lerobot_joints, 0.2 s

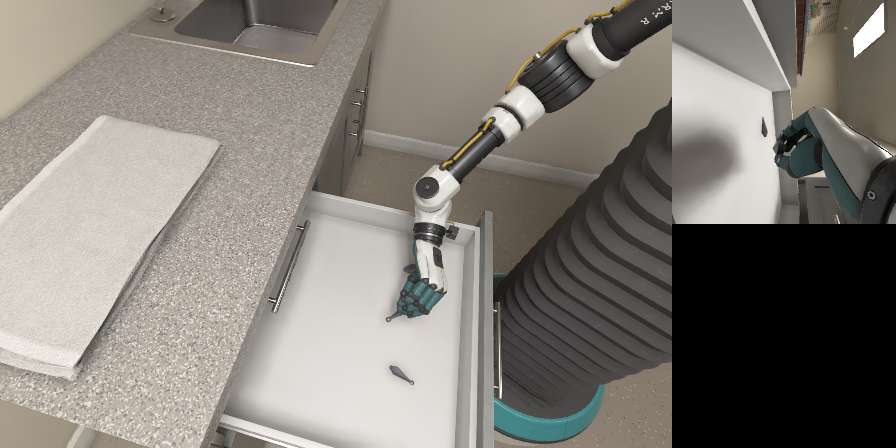R joints -9 28 68 122 -37 -157, 379 -319 72, 73 -11 -67, 37 89 26, 10, tips 13 34 124, 21 61 126, 4 57 124, -12 53 122, -28 56 109. Torso joints 429. Camera 710 -259 763, -46 -36 -81, -66 75 4
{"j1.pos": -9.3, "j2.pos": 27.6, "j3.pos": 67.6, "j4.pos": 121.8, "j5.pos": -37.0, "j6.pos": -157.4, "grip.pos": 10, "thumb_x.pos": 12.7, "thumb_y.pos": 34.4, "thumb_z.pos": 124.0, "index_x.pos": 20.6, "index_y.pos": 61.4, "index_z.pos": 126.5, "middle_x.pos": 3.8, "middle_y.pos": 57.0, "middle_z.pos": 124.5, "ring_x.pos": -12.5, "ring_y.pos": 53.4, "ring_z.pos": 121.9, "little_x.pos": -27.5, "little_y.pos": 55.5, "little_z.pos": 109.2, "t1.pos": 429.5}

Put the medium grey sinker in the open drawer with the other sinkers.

{"j1.pos": -5.2, "j2.pos": 23.7, "j3.pos": 58.8, "j4.pos": 117.7, "j5.pos": -37.6, "j6.pos": -161.4, "grip.pos": 0, "thumb_x.pos": 15.2, "thumb_y.pos": 50.5, "thumb_z.pos": 118.8, "index_x.pos": 20.0, "index_y.pos": 48.8, "index_z.pos": 122.1, "middle_x.pos": 4.4, "middle_y.pos": 55.4, "middle_z.pos": 123.7, "ring_x.pos": -12.5, "ring_y.pos": 53.8, "ring_z.pos": 122.0, "little_x.pos": -27.5, "little_y.pos": 55.5, "little_z.pos": 109.3, "t1.pos": 429.5}
